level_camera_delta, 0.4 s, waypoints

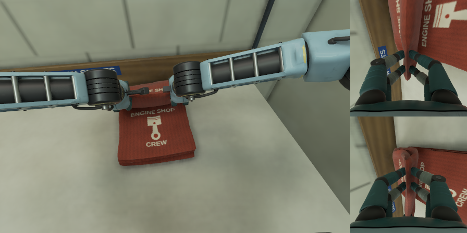R 7 394 453, -11 74 66, 11 67 -73, 2, tips 17 -9 132, 19 9 130, -19 10 130, -19 -9 131. L -174 394 425, -10 74 66, 12 67 -73, 2, tips 20 5 130, 19 -13 131, -19 -12 131, -19 7 130. Base. Head -9 49. Camera 577, 0 75 66, 100 0 0

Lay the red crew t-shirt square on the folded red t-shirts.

R514547401484500497498t501530480i500461471m500461470r500540467 L515546402484501498498t499473481i500542468m500541469r500462468 B500500500
